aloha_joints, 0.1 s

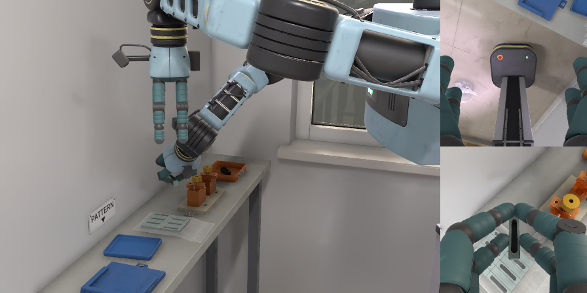R joints 66 52 -96 101 29 -100 -141, 488 -387 133, 26 -73 -64, -94 -33 0, 0, tips 19 -6 130, 19 8 131, -19 13 131, -19 -12 131. L joints 103 12 -88 78 -78 97 -23, 485 1 360, 0 0 -100, 0 -100 0, 112, tips 19 66 131, 19 -66 131, -19 -66 131, -19 66 131. Torso joints 788. Base. Camera 478 938 618, -8 -95 -30, -100 8 1
[1.798, 0.218, -1.539, 1.365, -1.370, 1.694, -0.407, 1.00, 0.019, 0.066, 0.131, 0.019, -0.066, 0.131, -0.019, -0.066, 0.131, -0.019, 0.066, 0.131, 1.148, 0.913, -1.681, 1.768, 0.503, -1.744, -2.462, 0.00, 0.019, -0.006, 0.130, 0.019, 0.008, 0.131, -0.019, 0.013, 0.131, -0.019, -0.012, 0.131, 0.788, 0.000, 0.000, 0.000]

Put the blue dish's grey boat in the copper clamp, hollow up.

[1.798, 0.218, -1.539, 1.365, -1.370, 1.694, -0.407, 1.00, 0.019, 0.066, 0.131, 0.019, -0.066, 0.131, -0.019, -0.066, 0.131, -0.019, 0.066, 0.131, 1.118, 0.951, -1.625, 1.691, 0.606, -1.825, -2.359, 0.00, 0.019, -0.003, 0.130, 0.019, 0.004, 0.129, -0.019, 0.007, 0.129, -0.019, -0.006, 0.129, 0.788, 0.000, 0.000, 0.000]
